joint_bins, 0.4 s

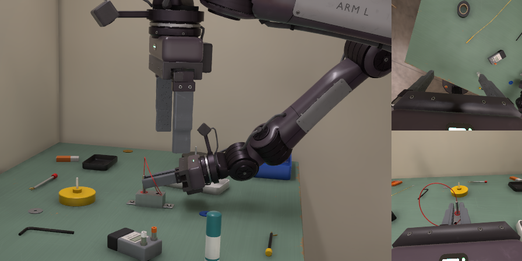R joints -1 17 -6 48 13 25 -153, 536 -417 53, 95 -19 -25, -20 -98 0, 13. L joints 32 -12 -9 71 -18 -105 32, 580 58 269, 0 0 -100, 0 -100 0, 110. Torso joints 945. Base. Camera 711 731 418, -23 -95 -21, -97 23 4

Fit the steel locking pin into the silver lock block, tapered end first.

124 130 128 136 128 123 129 0 128 128 128 128 128 128 128 255 128 128 128 128
